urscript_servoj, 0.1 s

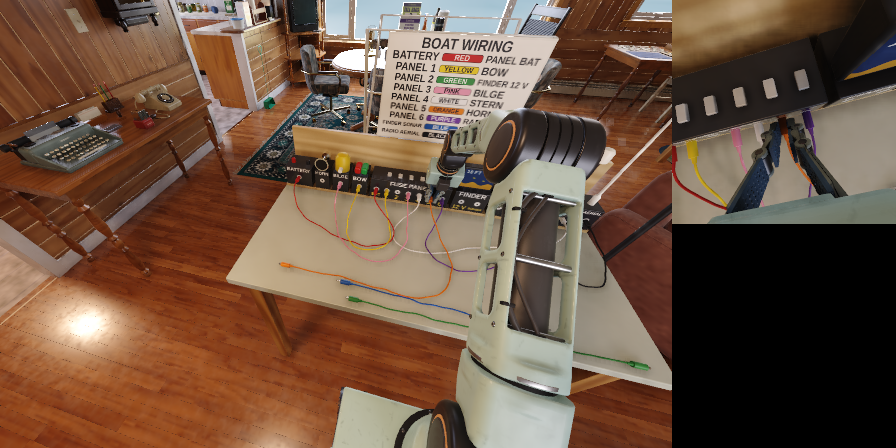R joints 4 50 6 71 -7 37 4, 749 -10 69, 37 -1 -93, -1 -100 0, 13. Torso joints 299. Base. Camera -1 155 637, 68 17 -72, 24 -97 0
servoj([0.0692, 0.8729, 0.0979, 1.2389, -0.1217, 0.6544, 0.0681])
rq_move(231)
set_torso([0.299])
set_base([0.000, 0.000, 0.0000])

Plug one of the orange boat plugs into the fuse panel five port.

servoj([0.0686, 0.8719, 0.0978, 1.2371, -0.1216, 0.6541, 0.0683])
rq_move(204)
set_base([0.000, 0.000, -0.0001])
